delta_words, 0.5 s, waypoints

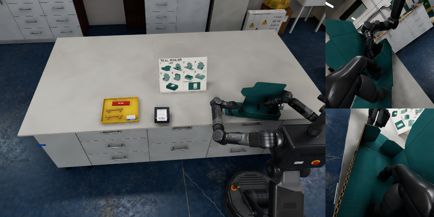R 849 1449 1214, 0 100 1, -89 0 45, 67, tips 15 5 124, 24 87 125, 6 87 125, -10 40 65, -21 39 59. L 606 1436 1178, 50 87 1, -87 50 -5, 33, tips 15 -23 124, 24 -71 126, 6 -71 125, -10 -40 66, -21 -39 59. Base. Camera 1466, 0 76 65, 100 0 0

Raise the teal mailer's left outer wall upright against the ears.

R right 2 down 18 near 2 tipnear 1 close 16t500506500i500497500m500499500r500500495l501501496 L right 84 up 3 away 15 tipaway 0 open 1t500500500i500500500m500500500r500500499l499500500 B500500500
